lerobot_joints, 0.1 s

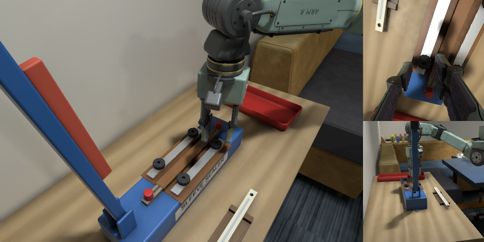R joints 47 111 -75 113 -64 95 -47, 630 107 117, 0 0 -100, 89 46 0, 35. Torso joints 539. Base. Camera 394 417 461, 58 -51 -63, -67 -74 -2
{"j1.pos": 46.6, "j2.pos": 111.0, "j3.pos": -74.7, "j4.pos": 112.6, "j5.pos": -64.4, "j6.pos": 95.1, "j7.pos": -47.5, "grip.pos": 29, "t1.pos": 539.1, "forward.pos": 0.0, "left.pos": 0.0, "turn_left.pos": 0.0}

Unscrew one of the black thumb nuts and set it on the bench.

{"j1.pos": 46.6, "j2.pos": 109.2, "j3.pos": -76.3, "j4.pos": 114.4, "j5.pos": -67.0, "j6.pos": 93.8, "j7.pos": -38.8, "grip.pos": 30, "t1.pos": 540.6, "forward.pos": 0.0, "left.pos": 0.0, "turn_left.pos": 0.0}
